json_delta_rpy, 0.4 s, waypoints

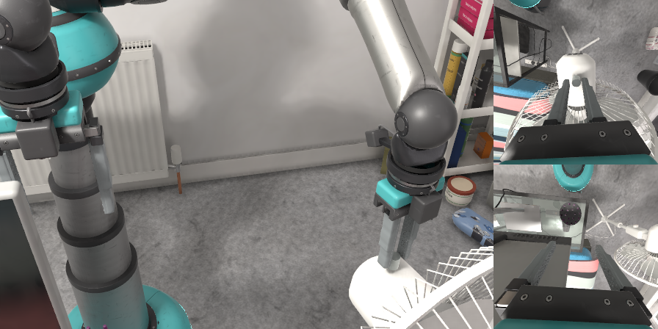R 397 58 431, 0 0 -100, 0 100 0, 80. L 403 478 268, 0 0 -100, -30 95 0, 24. Camera 879 178 843, -77 14 -62, 19 98 -1

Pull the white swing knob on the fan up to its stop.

{"right": {"position": {"x": 0.0, "y": -0.2, "z": -0.2}}, "left": {"position": {"x": -1.0, "y": 0.3, "z": 6.4}, "rotation": {"roll": 0.1, "pitch": 0.5, "yaw": -0.1}, "grip": 0.60}}
